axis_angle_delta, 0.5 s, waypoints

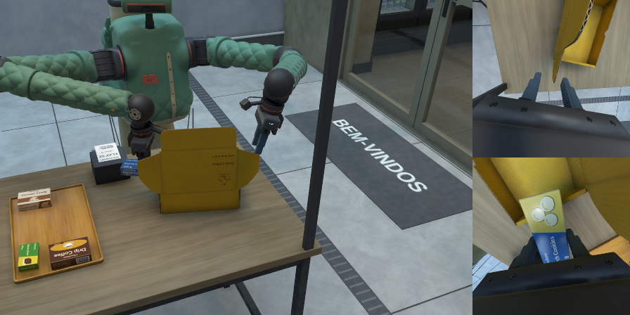R 771 -262 129, -1 0 -100, 86 -51 -1, 57. L 979 32 247, -7 -25 -96, -95 33 -2, 40. Base. Camera 2113 -613 1036, -75 38 -54, 44 90 2

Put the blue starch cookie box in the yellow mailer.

right position: 4.6 16.2 -1.4; rotation: 0.03 -0.04 1.00 12.0; gripper: 5.4
left position: -0.1 0.1 0.1; rotation: -0.67 -0.74 0.04 0.1
base: 0.0 0.0 0.0
